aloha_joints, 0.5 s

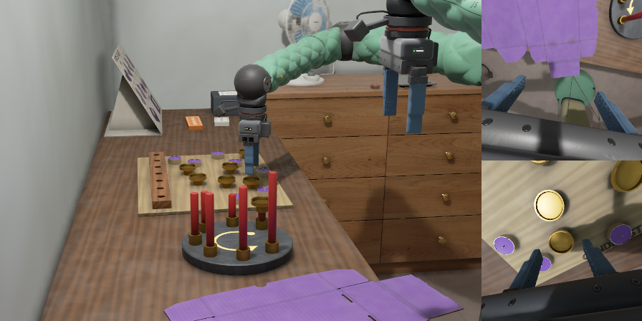R joints 93 61 -98 116 -91 84 -109, 690 -310 68, 0 0 -100, -27 -96 0, 64. L joints 109 67 -82 132 113 -104 68, 518 292 324, 0 0 -100, 0 -100 0, 110. Torso joints 571. Base. Camera 842 1271 548, -8 -96 -28, -100 8 0
[1.904, 1.173, -1.429, 2.308, 1.971, -1.808, 1.193, 1.00, 1.628, 1.061, -1.717, 2.023, -1.595, 1.464, -1.908, 0.58, 0.571, 0.000, 0.000, 0.000]

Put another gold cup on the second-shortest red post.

[1.904, 1.173, -1.429, 2.308, 1.971, -1.808, 1.193, 1.00, 1.595, 1.056, -1.727, 2.018, -1.625, 1.437, -1.905, 0.58, 0.571, 0.000, 0.000, 0.000]
